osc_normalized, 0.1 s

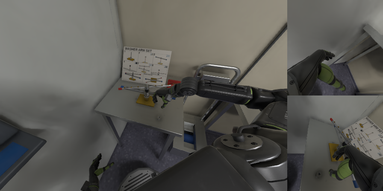R 394 -274 965, 0 10 -100, 96 26 3, 40, tips 15 20 124, 24 75 125, 7 74 125, -10 40 66, -22 39 59. L 320 131 686, 51 -76 -41, -75 -62 23, 96, tips 15 12 123, 21 -106 124, 4 -106 125, -13 -107 122, -28 -104 102. Base. Head -24 45. Camera 93 -35 1415, 64 -29 -71, -41 -91 0

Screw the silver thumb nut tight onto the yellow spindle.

[-0.059, 0.011, -0.090, -0.046, -0.004, 0.101, 0.17, 0.000, 0.000, 0.000, 0.000, 0.000, 0.000, 0.000, 0.000, 0.000, 0.000, 0.000, 0.000, 0.000, 0.000, 0.000, 0.000, 0.000, 0.000, 0.000, 0.000, 0.000, -1.00, 0.000, 0.000, 0.000, 0.000, 0.000, 0.000, 0.000, 0.000, 0.000, 0.000, 0.000, 0.000, 0.000, 0.000, 0.000, 0.000, 0.000, 0.000, 0.000, 0.000]
